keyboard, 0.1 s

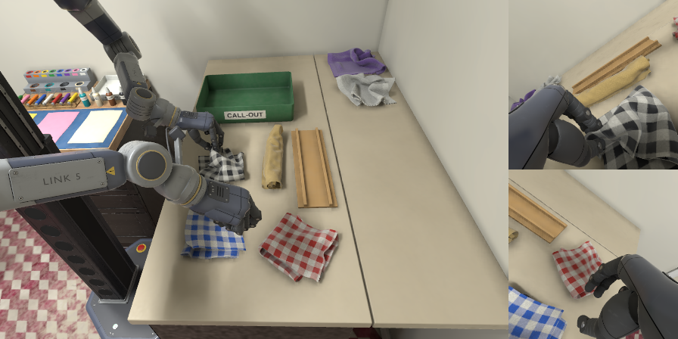R -76 514 384, -1 99 10, 100 1 2, 32, tips 15 23 125, 24 70 126, 6 70 125, -10 41 66, -22 40 59. L -153 589 710, 36 93 -4, -93 36 -6, 0, tips 14 -34 125, 24 -48 125, 6 -50 125, -10 -43 56, -22 -42 51. Base. Camera 641, -5 70 72, 100 7 0

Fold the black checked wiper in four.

R> x1 L> a2 r3
